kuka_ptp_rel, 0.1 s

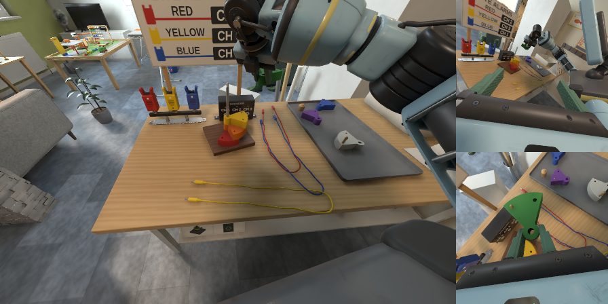R joints 138 26 -87 76 -116 107 91, 666 -253 239, 37 -46 -81, -77 -64 1, 29. L joints 30 52 59 134 -46 74 -4, 318 323 329, 46 -88 -7, -86 -46 23, 110. Torso joints 318. Base. Head -15 46. Camera 220 -21 419, 67 -18 -72, -26 -97 0

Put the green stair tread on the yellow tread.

R: PTP_REL {A1 1.36, A2 -5.10, A3 -2.38, A4 -6.76, A5 2.16, A6 -0.49, A7 0.57}
R: GRIP(0.0)
L: PTP_REL {A1 0.01, A2 0.06, A3 -0.06, A4 0.04, A5 -0.04, A6 -0.08, A7 0.03}
